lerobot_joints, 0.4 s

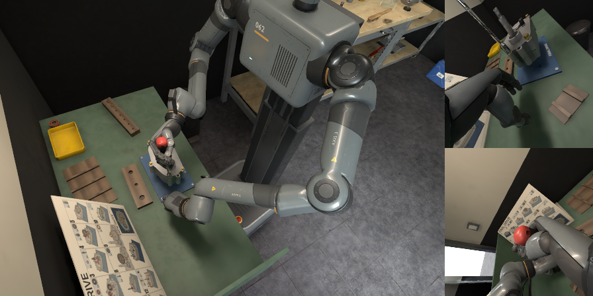R joints 1 35 -45 118 -13 -18 148, 506 17 1135, 26 97 2, 89 -23 -39, 0, tips 16 58 116, 23 44 120, 6 44 121, -14 59 120. L joints 52 47 -86 90 87 -26 -33, 514 70 879, 0 0 -100, -22 97 0, 58, tips 16 -9 124, 27 -84 125, 6 -84 125, -13 -40 67. Torso joints 843. Base. Camera 698 392 1807, -42 -39 -82, -77 62 10
{"right_j1.pos": 0.9, "right_j2.pos": 35.1, "right_j3.pos": -45.2, "right_j4.pos": 117.6, "right_j5.pos": -13.5, "right_j6.pos": -18.1, "right_j7.pos": 148.2, "right_grip.pos": 0, "right_thumb_x.pos": 15.9, "right_thumb_y.pos": 57.6, "right_thumb_z.pos": 116.4, "right_index_x.pos": 23.3, "right_index_y.pos": 44.3, "right_index_z.pos": 120.2, "right_middle_x.pos": 5.6, "right_middle_y.pos": 43.6, "right_middle_z.pos": 121.1, "right_ring_x.pos": -13.7, "right_ring_y.pos": 59.2, "right_ring_z.pos": 119.9, "left_j1.pos": 51.7, "left_j2.pos": 46.5, "left_j3.pos": -85.9, "left_j4.pos": 90.4, "left_j5.pos": 86.7, "left_j6.pos": -26.5, "left_j7.pos": -33.0, "left_grip.pos": 60, "left_thumb_x.pos": 16.5, "left_thumb_y.pos": -9.4, "left_thumb_z.pos": 123.5, "left_index_x.pos": 26.9, "left_index_y.pos": -83.5, "left_index_z.pos": 124.9, "left_middle_x.pos": 5.6, "left_middle_y.pos": -83.6, "left_middle_z.pos": 124.7, "left_ring_x.pos": -13.1, "left_ring_y.pos": -40.3, "left_ring_z.pos": 66.9, "t1.pos": 843.3, "forward.pos": 0.0, "left.pos": 0.0, "turn_left.pos": 0.0}

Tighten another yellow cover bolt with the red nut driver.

{"right_j1.pos": -0.1, "right_j2.pos": 33.4, "right_j3.pos": -45.0, "right_j4.pos": 118.4, "right_j5.pos": -14.2, "right_j6.pos": -21.0, "right_j7.pos": 148.8, "right_grip.pos": 0, "right_thumb_x.pos": 20.0, "right_thumb_y.pos": 64.1, "right_thumb_z.pos": 113.3, "right_index_x.pos": 23.3, "right_index_y.pos": 41.1, "right_index_z.pos": 118.8, "right_middle_x.pos": 5.6, "right_middle_y.pos": 43.2, "right_middle_z.pos": 121.4, "right_ring_x.pos": -13.7, "right_ring_y.pos": 59.0, "right_ring_z.pos": 120.1, "left_j1.pos": 51.7, "left_j2.pos": 46.9, "left_j3.pos": -85.9, "left_j4.pos": 90.8, "left_j5.pos": 86.3, "left_j6.pos": -26.3, "left_j7.pos": -32.7, "left_grip.pos": 61, "left_thumb_x.pos": 16.5, "left_thumb_y.pos": -9.1, "left_thumb_z.pos": 123.5, "left_index_x.pos": 27.4, "left_index_y.pos": -83.7, "left_index_z.pos": 124.9, "left_middle_x.pos": 5.6, "left_middle_y.pos": -83.8, "left_middle_z.pos": 124.7, "left_ring_x.pos": -13.2, "left_ring_y.pos": -40.3, "left_ring_z.pos": 67.0, "t1.pos": 843.4, "forward.pos": -0.1, "left.pos": 0.0, "turn_left.pos": 0.0}
